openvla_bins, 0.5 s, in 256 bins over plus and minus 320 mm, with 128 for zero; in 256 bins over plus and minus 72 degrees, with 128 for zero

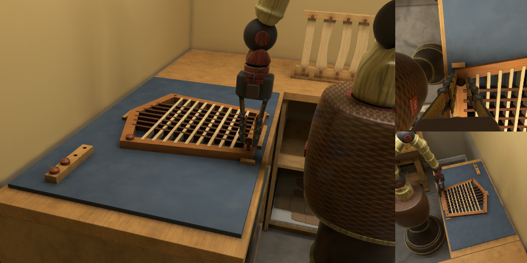R 143 13 1062, -4 90 43, -96 -15 23, 21. Base. Camera 537, 4 -90 -42

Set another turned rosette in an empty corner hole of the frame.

128 131 130 128 128 128 0 128 128 128
